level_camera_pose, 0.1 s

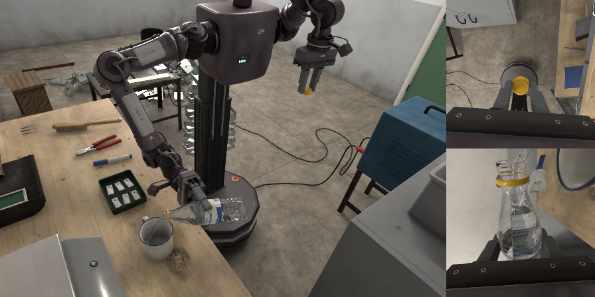R -9 594 460, 53 2 -85, -7 100 -2, 62. L 274 372 771, 0 100 0, -91 0 -42, 30. Camera 718, 4 63 78, 100 -6 0
R498648365553502415493600498062 L569593443500600500409500458030

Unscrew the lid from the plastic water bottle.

R498648365553502415494600498060 L569593443500600500409500458025
